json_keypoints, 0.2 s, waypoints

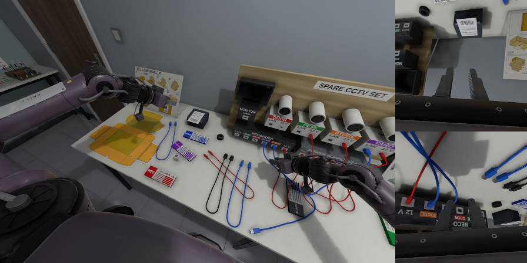R 584 -163 108, 52 41 -75, -62 78 -1, 24. L 553 353 313, 76 -21 -62, 26 97 0, 25. Base. Head 24 46. Camera 128 34 659, 63 28 -72, 41 -91 0
{"right": {"points": [522.1, -212.1, 198.0, 597.9, -180.2, 107.9, 570.7, -146.2, 107.6]}, "left": {"points": [462.3, 377.8, 387.3, 559.3, 374.8, 313.2, 547.6, 331.4, 313.3]}, "base": [0.0, 0.0, 0.000], "head": [0.417, 0.804]}

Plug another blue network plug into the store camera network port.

{"right": {"points": [479.6, -225.5, 199.4, 542.8, -172.9, 109.4, 506.8, -148.3, 109.0]}, "left": {"points": [462.3, 377.3, 387.6, 559.1, 375.1, 313.3, 547.6, 331.7, 313.2]}, "head": [0.411, 0.804]}
